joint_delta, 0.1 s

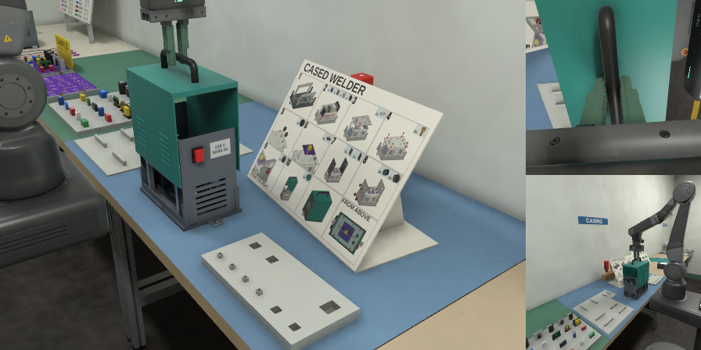R joints -4 6 108 0 66 -86, 366 -45 1110, 0 0 -100, -100 0 0, 13. Torso joints 511. Base. Camera -54 -946 1339, 51 74 -44, 82 -57 0

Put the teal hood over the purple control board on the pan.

R500523523500456501487 B500500500
